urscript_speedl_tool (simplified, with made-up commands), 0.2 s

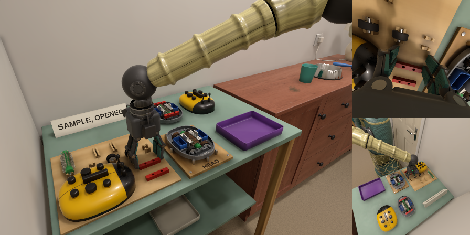R -94 415 501, -1 100 0, 86 1 51, 67. Camera 1244, 0 49 87, 100 1 0

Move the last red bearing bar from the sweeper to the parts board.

speedl(in_tool([0.000, 0.001, 0.000, 0.00, 0.00, 0.00]), a=5)
rq_move(78)
